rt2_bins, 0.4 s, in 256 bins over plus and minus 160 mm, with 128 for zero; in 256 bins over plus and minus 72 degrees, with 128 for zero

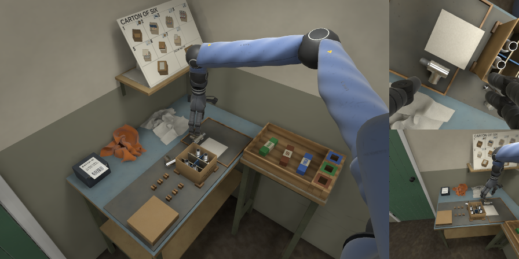R 900 -395 174, -2 1 -100, -62 79 2, 99, tips 0 -62 177, 15 60 178, -15 60 178. Base. Camera 147 193 988, 60 -45 -67, -60 -80 0

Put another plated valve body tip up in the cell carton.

0 156 101 75 127 127 90 87 128 128 128 128 128 128 128 128 128 128 128 128
